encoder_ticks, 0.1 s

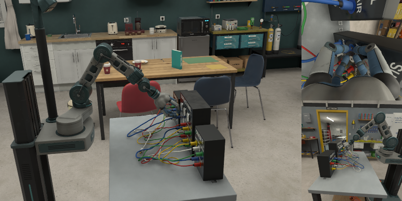R joints -70 76 26 113 -5 -4 40, 664 119 164, 71 0 -70, 50 -71 50, 23, tips 0 -25 158, 19 0 157, 0 17 156, -22 0 157. Torso joints 588. Base. Camera 349 -1524 862, 9 93 -35, 99 -11 -3
1257,2917,2342,3334,1993,2004,2502,23,0,-25,158,19,0,157,0,17,156,-22,0,157,588,0,0,2048

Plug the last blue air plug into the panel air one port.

1223,2969,2331,3416,1969,1892,2473,17,0,-20,157,16,0,157,0,15,157,-18,0,157,588,0,0,2048
